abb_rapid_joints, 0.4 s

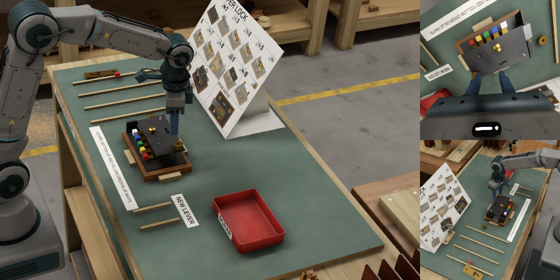R joints -15 14 -17 103 4 64 19, 515 8 1008, 0 0 -100, 38 93 0, 40. Torso joints 438. Base. Camera -87 -1337 2104, 37 70 -61, 90 -43 6
MoveAbsJ [-15.0,13.7,-16.7,102.6,4.5,64.3,18.9], vmax, fine, tool0;
g_MoveTo 40.4;
Set_torso [438.2];
Set_base [0.0,0.0,0.0];

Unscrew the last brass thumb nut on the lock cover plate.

MoveAbsJ [-14.2,14.2,-21.2,103.3,5.4,63.6,37.7], vmax, fine, tool0;
